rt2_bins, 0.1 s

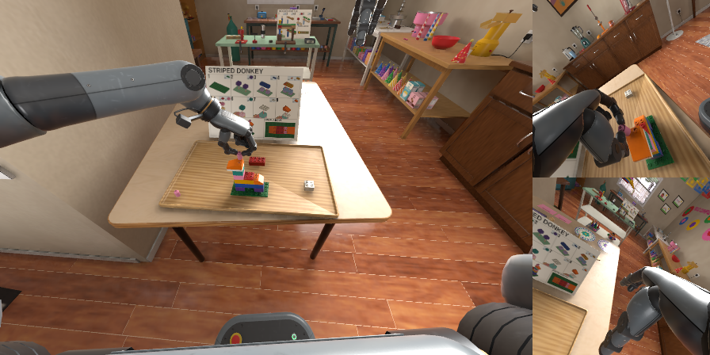R 644 -242 1152, 0 0 -100, 95 -30 0, 96, tips 17 -13 122, 29 106 123, 6 107 125, -18 107 121. L 549 54 882, -3 -3 -100, -7 100 -3, 3, tips 16 -32 107, 25 -57 109, 6 -45 63, -13 -42 57. Base. Camera 130 -4 1224, 68 -3 -73, -5 -100 0

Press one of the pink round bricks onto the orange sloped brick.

0 128 128 128 128 128 128 0 128 128 128 128 128 128 128 128 128 128 128 128 128 128 127 128 128 128 255 128 128 128 128 128 128 128 128 128 128 128 128 128 128 128
